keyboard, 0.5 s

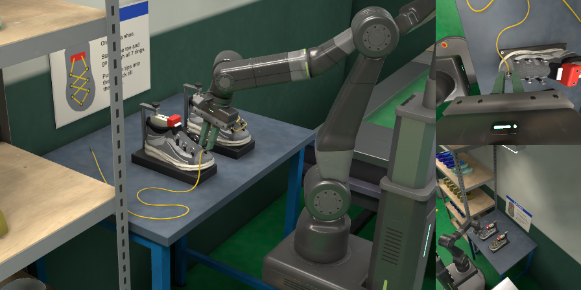R -11 747 1554, -23 97 5, -80 -22 56, 14. Base. Camera 859, 1 44 90, 100 -3 0

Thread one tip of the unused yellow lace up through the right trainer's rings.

> d12 f19 w19 k9 q3 j8
